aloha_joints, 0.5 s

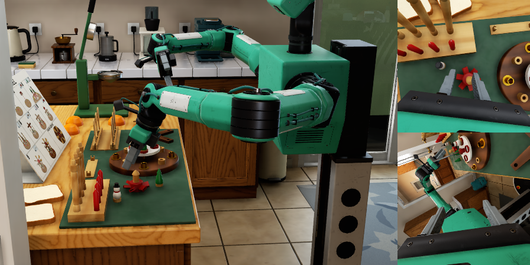R joints 123 77 -118 113 -19 68 -156, 454 -253 238, -16 90 -41, -15 -44 -89, 80. L joints 105 56 -105 119 78 -67 49, 583 228 102, 40 -13 -91, -30 -95 1, 36. Torso joints 646. Base. Camera 529 1628 632, -9 -95 -30, -100 10 1
[1.840, 0.976, -1.824, 2.074, 1.365, -1.162, 0.848, 0.32, 2.139, 1.336, -2.057, 1.976, -0.328, 1.183, -2.715, 0.73, 0.646, 0.000, 0.000, 0.000]

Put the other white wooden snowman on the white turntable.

[1.833, 1.027, -1.853, 2.053, 1.278, -1.233, 1.080, 0.32, 2.139, 1.335, -2.057, 1.976, -0.328, 1.183, -2.716, 0.73, 0.647, 0.000, 0.000, 0.000]
